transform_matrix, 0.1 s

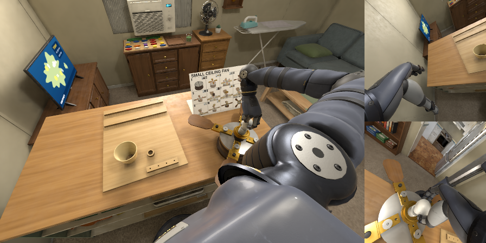R 236 -563 242, 0 0 -100, -89 46 -1, 39, tips 15 19 124, 24 73 125, 6 73 125, -10 41 57, -22 42 51. L 380 331 483, 0 0 -100, -100 0 0, 96, tips 15 12 123, 21 -106 124, 4 -106 125, -13 -107 122, -28 -104 102. Base. Head -40 50. Camera 110 -49 760, 49 -41 -77, -64 -77 0
right matrix: -0.458 -0.889 0.004 0.236 -0.889 0.458 -0.004 -0.563 0.001 -0.006 -1.000 0.242; gripper: 0.039; thumb: 0.015 0.019 0.124; index: 0.024 0.073 0.125; middle: 0.006 0.073 0.125; ring: -0.010 0.041 0.057; little: -0.022 0.042 0.051
left matrix: 0.000 -1.000 -0.001 0.380 -1.000 0.000 0.000 0.331 0.000 0.001 -1.000 0.483; gripper: 0.096; thumb: 0.015 0.012 0.123; index: 0.021 -0.106 0.124; middle: 0.004 -0.106 0.125; ring: -0.013 -0.107 0.122; little: -0.028 -0.104 0.102
base: 0.000 0.000 0.000
head: -0.695 0.880

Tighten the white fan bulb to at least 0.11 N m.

right matrix: -0.807 -0.591 0.001 0.234 -0.591 0.807 -0.005 -0.563 0.002 -0.004 -1.000 0.241; gripper: 0.024; thumb: 0.016 0.031 0.122; index: 0.023 0.067 0.124; middle: 0.006 0.068 0.124; ring: -0.010 0.042 0.056; little: -0.021 0.041 0.051
left matrix: 0.000 -1.000 0.000 0.379 -1.000 0.000 0.000 0.331 0.000 0.000 -1.000 0.484
head: -0.694 0.880
